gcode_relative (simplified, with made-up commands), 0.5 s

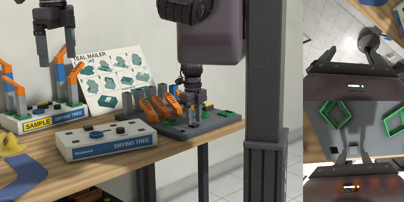R 214 -351 52, 0 0 -100, -47 -88 0, 44. L 335 387 433, 0 0 -100, 0 -100 0, 110. Base. Camera -279 1340 616, 36 -90 -26, -93 -36 -4

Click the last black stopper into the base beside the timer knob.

T1 G91 G1 X0.0 Y-0.6 Z-10.9
T2 G91 G1 X0.3 Y-0.1 Z-0.1
